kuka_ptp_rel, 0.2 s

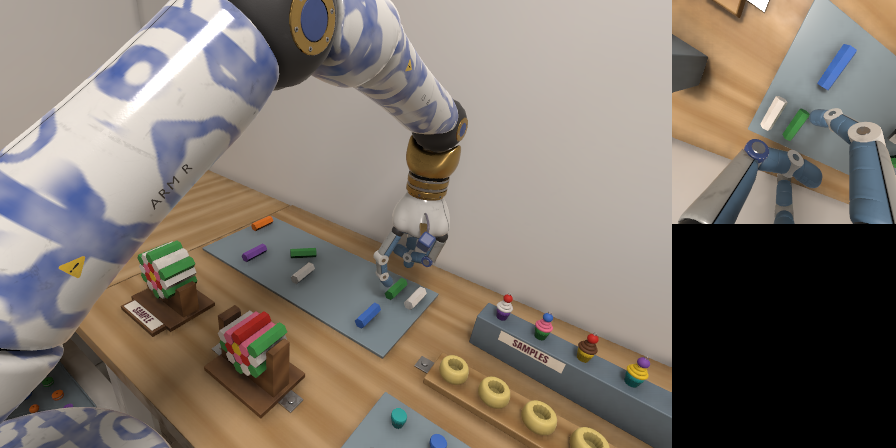R joints 12 46 0 72 0 62 -93, 618 -121 875, 0 -1 -100, 17 99 -1, 58, tips 0 28 102, 35 21 147, -36 21 147. Torso joints 482. Base. Camera 81 -240 1252, 79 39 -48, 47 -88 7

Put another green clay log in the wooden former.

PTP_REL {A1 -0.15, A2 0.91, A3 0.07, A4 0.85, A5 -0.06, A6 -1.76, A7 0.23}
GRIP(58.0)
